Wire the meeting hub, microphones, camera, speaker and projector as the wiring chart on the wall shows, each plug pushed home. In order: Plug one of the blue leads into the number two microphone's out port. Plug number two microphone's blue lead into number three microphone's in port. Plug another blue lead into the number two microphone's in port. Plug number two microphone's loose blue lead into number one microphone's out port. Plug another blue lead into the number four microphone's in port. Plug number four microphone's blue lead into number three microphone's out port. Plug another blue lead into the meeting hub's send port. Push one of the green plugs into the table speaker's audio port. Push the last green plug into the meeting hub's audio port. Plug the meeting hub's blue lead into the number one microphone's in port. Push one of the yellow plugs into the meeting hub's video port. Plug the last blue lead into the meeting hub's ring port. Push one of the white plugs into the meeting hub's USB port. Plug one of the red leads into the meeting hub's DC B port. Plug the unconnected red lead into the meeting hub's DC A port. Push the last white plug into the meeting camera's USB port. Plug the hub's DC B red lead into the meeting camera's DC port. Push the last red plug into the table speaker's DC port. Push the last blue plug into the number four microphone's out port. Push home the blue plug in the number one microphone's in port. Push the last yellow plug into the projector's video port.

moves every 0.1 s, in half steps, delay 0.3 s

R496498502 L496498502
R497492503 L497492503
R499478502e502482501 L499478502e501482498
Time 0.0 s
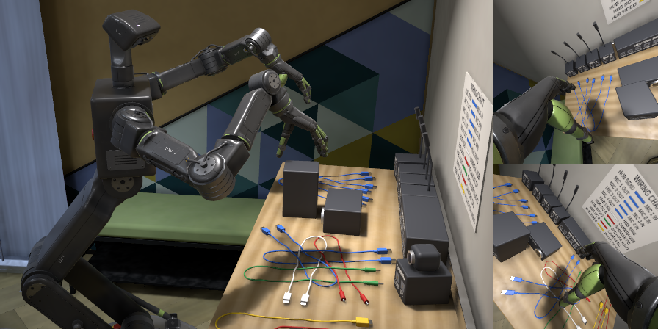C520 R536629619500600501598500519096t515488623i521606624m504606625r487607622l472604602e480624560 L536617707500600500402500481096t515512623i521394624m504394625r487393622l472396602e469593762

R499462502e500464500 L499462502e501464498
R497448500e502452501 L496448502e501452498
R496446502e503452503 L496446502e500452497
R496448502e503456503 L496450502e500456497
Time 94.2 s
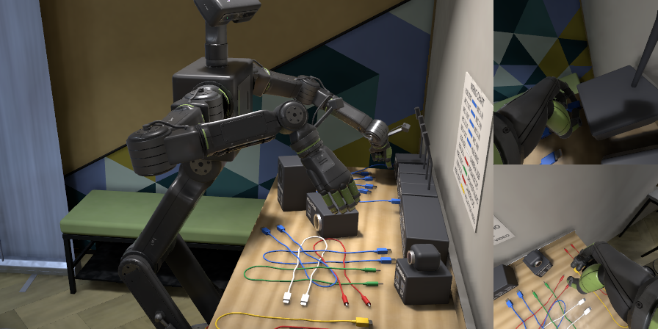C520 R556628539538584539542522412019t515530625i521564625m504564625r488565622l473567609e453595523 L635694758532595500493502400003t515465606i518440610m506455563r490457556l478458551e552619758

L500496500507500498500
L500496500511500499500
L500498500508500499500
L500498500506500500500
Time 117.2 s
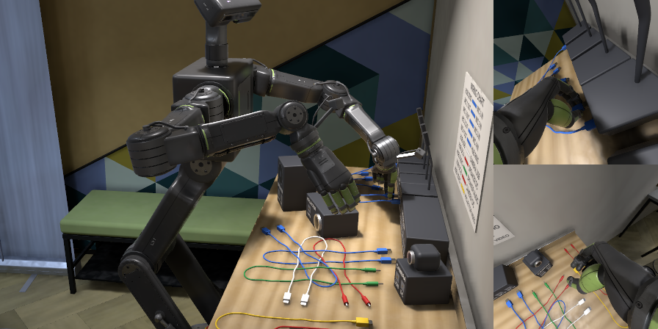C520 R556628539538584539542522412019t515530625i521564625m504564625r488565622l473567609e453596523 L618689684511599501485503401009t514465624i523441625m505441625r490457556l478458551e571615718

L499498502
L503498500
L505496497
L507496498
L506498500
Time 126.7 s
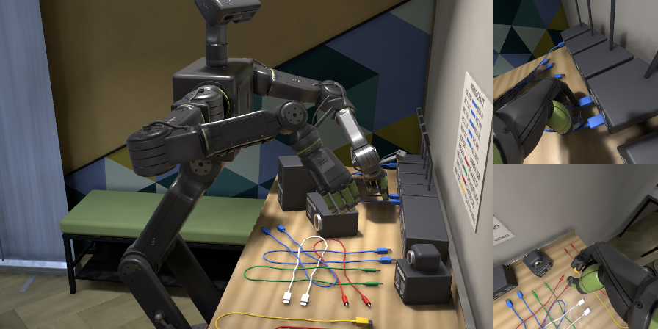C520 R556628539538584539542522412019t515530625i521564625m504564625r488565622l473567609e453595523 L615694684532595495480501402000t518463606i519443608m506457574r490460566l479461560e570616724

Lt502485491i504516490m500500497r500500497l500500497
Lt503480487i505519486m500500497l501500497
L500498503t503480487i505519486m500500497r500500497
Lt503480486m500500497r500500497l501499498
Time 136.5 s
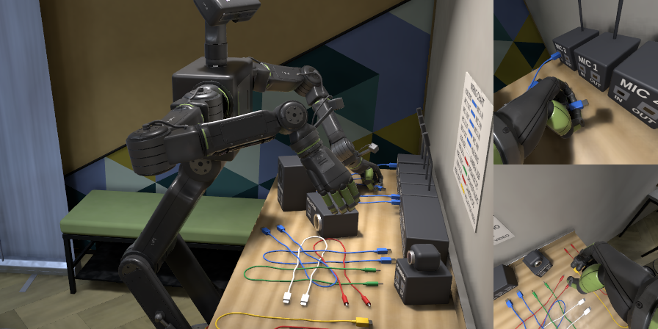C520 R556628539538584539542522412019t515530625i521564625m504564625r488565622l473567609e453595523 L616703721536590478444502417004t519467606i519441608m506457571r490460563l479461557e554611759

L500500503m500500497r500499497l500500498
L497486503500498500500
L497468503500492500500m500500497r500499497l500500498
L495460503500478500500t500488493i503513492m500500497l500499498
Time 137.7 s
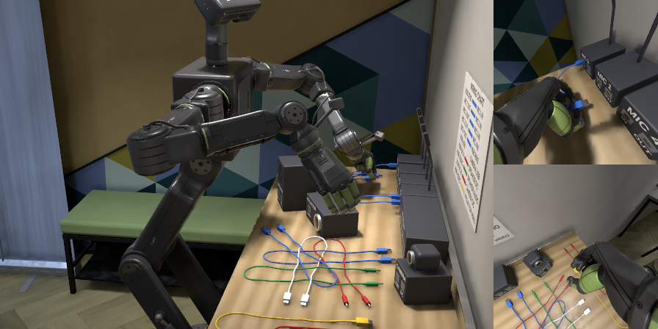C520 R556628539538584539542522412019t515530625i521564625m504564625r488565622l473567609e453595523 L613691723541591493477503403004t518467606i519441609m507455562r490458556l478459551e556608757

hold
hold
hold
L499500502
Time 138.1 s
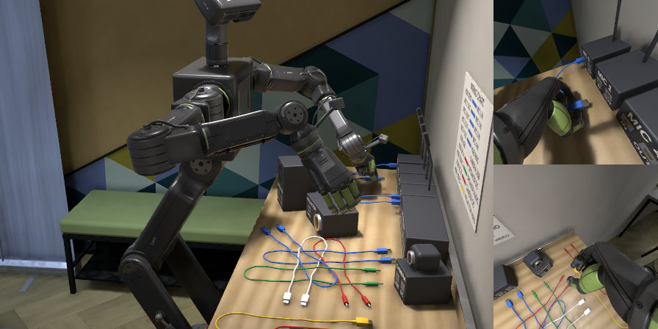C520 R556628539538584539542522412019t515530625i521564625m504564625r488565622l473567609e453595523 L615694724541591494481502402005t518467606i518441609m507455563r490457556l478458551e557610755

hold
hold
hold
L510496498498502499500t501490495i503513493l500500501
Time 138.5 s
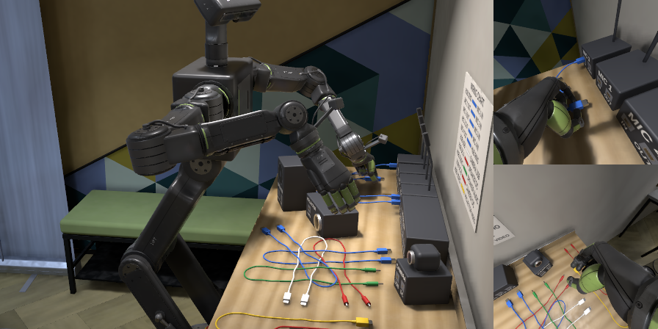C520 R556628539538584539542522412019t515530625i521564625m504564625r488565622l473567609e453595523 L615694724541591494481502402005t518467606i518441609m507455563r490457556l478458551e557610755

L524494494498504499500t501487493i503515491
L535494490500504500500t501486492i503516490
L536494492500504500500t501485492l501500500
L531496492i502516490
L522496496e512494486
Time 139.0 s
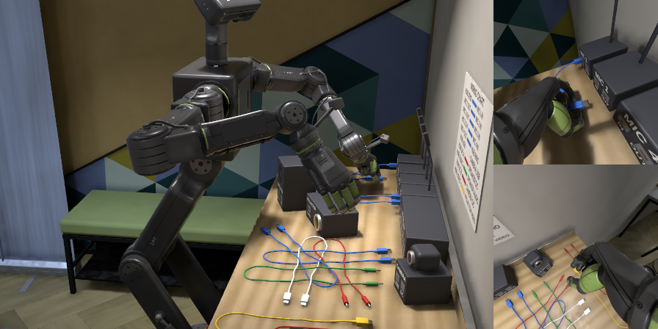C520 R556628539538584539542522412019t515530625i521564625m504564625r488565622l473567609e453595523 L618694723542591493479502402004t518467606i521441609m507455563r489457556l478458551e558610754

hold
L502496501
L499498502
hold
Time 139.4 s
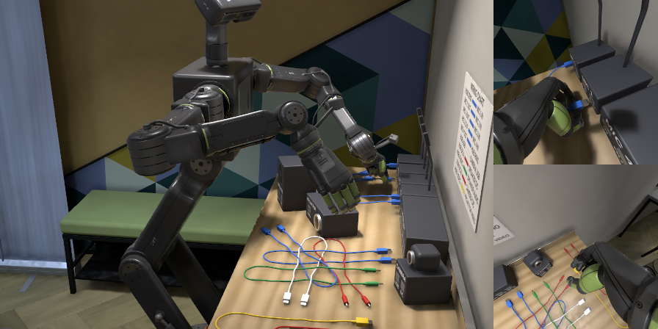C520 R556628539538584539542522412019t515530625i521564625m504564625r488565622l473567609e453596523 L624694721541591492477502403004t518467607i518441609m507455563r489457556l478458551e560610750

hold
hold
L502500501
L504500501
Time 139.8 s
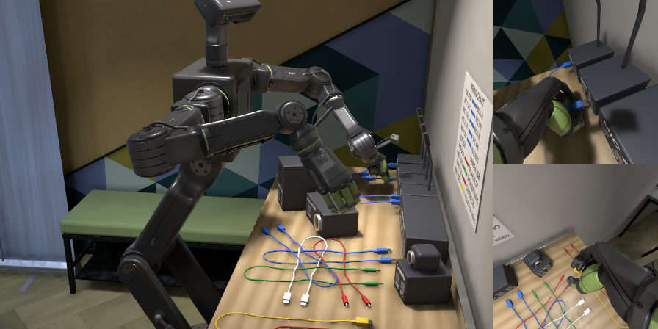C520 R556628539538584539542522412019t515530625i521564625m504564625r488565622l473567609e453596523 L625694721541591492478502403004t518467607i518441609m507455563r489457556l478458551e561610750

L506500500
L506500500
L506498500
L504498501
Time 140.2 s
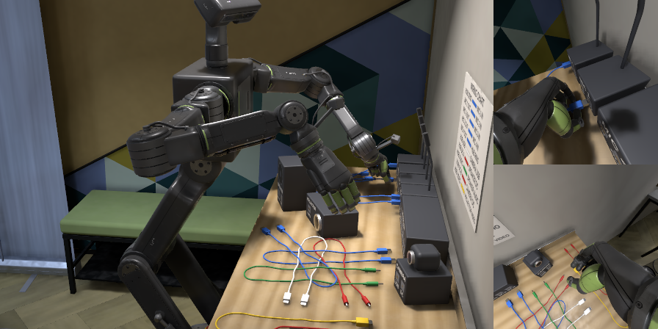C520 R556628539538584539542522412019t515530625i521564625m504564625r488565622l473567609e453596523 L626694721541591492477502403004t518467607i518441609m507455563r489457556l478458551e561610750

L504498501
L506498500
L506496500t501482489i504519487
Lt502479487i505522485
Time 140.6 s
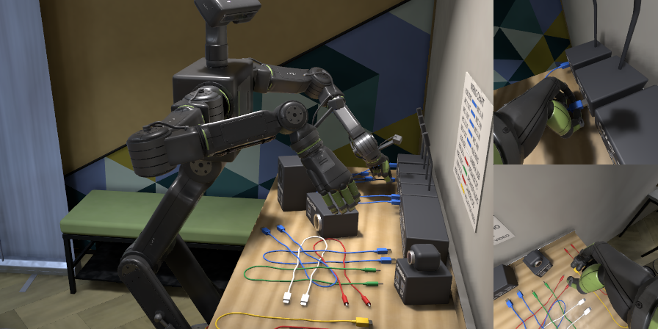C520 R556628539538584539542522412019t515530625i521564625m504564625r488565622l473567609e453596523 L627694721541591492478502403004t518467607i518441609m507455563r489457556l478458551e561610749

Lt503476485i506524483
Lt503474482i506526479
Lt504472479i507528476
Lt505471478i508529475
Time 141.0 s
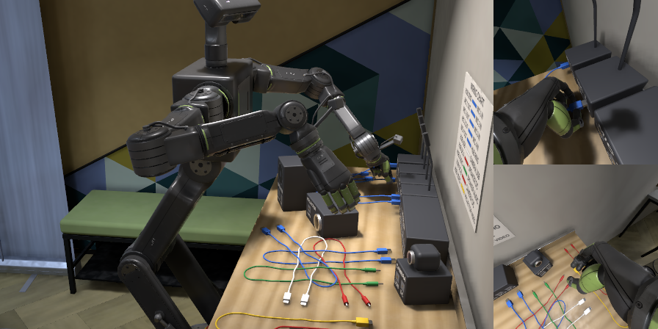C520 R556628539538584539543522412019t515530625i521564625m504564625r488565622l473567609e453596523 L627694721541591492478502403004t517467607i518441609m507455563r489457556l478458551e561610748

hold
hold
hold
hold
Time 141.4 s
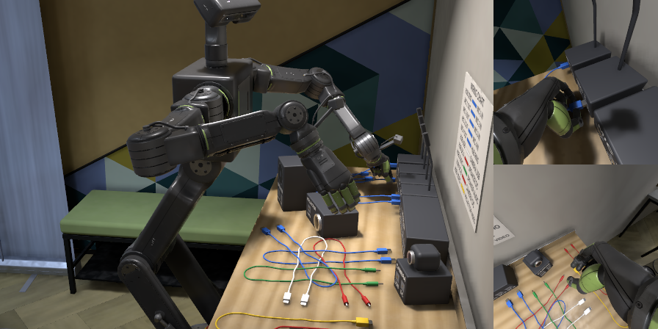C520 R556628539538584539542522412019t515530625i521564625m504564625r488565622l473567609e453596523 L627694721541591492478502403004t517466606i518440609m507455563r489457556l478458551e561610748

hold
L504492498504494498500
L508488497510490498500t504471477i508531472
L508490497514492496500t505471477
L508494499514498496500
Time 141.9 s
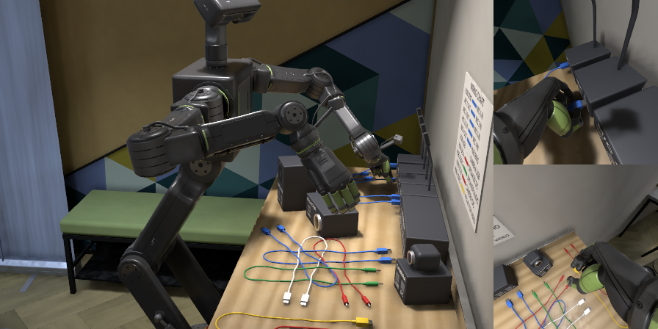C520 R556628539538584539542522412019t515530625i521564625m504564625r488565622l473567609e453596523 L627694721541591492478502403004t517466606i518440609m507455563r489457556l478458551e562610748

L507498501513500498500t506472479i508532471
L507498501
L505498497496500499500
L505498497484502500500
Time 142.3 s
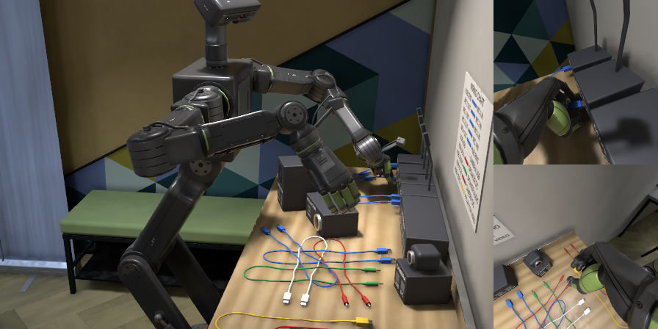C520 R556628539538584539542522412019t515530625i521564625m504564625r488565622l473567609e453596523 L628693721543590502482510402003t516464605i518438610m507455563r489457556l478458551e564611744

L505496497479502503500t507474481i509534469
L504494495479502503500
L505492497480500501500
L507492498484500500500
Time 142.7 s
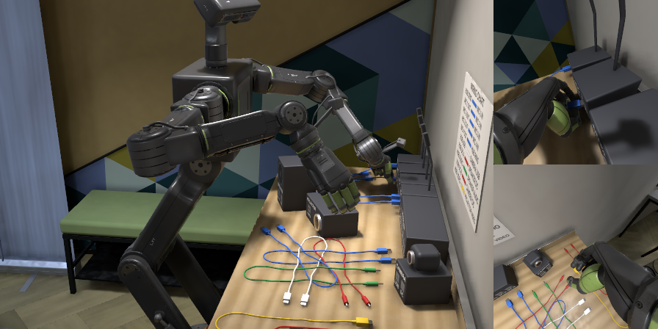C520 R556628539538584539543522412019t515530625i521564625m504564625r488565622l473567609e453596523 L629694721543590500483508402002t515463605i518437610m507455563r489457556l478458551e564612744

L508492497496502499500i508534471
L508494497507502498500
L510494498510500498500
L510494498508500497500
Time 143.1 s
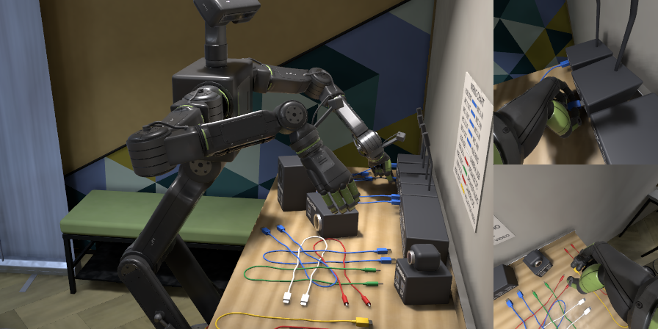C520 R556628539538584539542522412019t515530625i521564625m504564625r488565622l473567609e453596523 L629693720541590488483495402003t515464605i518437608m507455563r489457556l478458551e561610748

hold
L508494497501502498500
hold
hold
